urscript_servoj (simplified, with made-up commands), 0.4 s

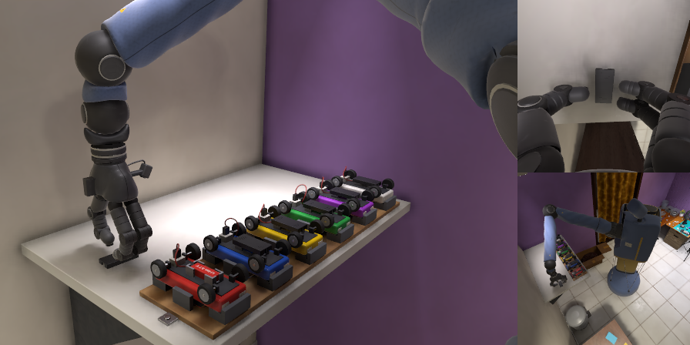R joints -29 120 1 108 -53 16 -12, 593 -658 823, -1 0 -100, -69 72 1, 44, tips 0 -34 158, 15 32 160, -15 33 160. Torso joints 588. Base. Camera 356 109 1231, -4 -95 -31, -100 3 3
servoj([-0.5038, 2.0927, 0.0180, 1.8921, -0.9310, 0.2737, -0.2162])
rq_move(182)
set_thumb([0.000, -0.034, 0.158])
set_index([0.015, 0.032, 0.160])
set_middle([-0.015, 0.033, 0.160])
set_torso([0.588])
set_base([0.000, 0.000, 0.0000])

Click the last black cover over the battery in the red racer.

servoj([-0.5314, 2.0833, 0.0223, 1.8901, -0.9137, 0.2530, -0.2160])
rq_move(181)
set_base([0.000, 0.000, -0.0001])
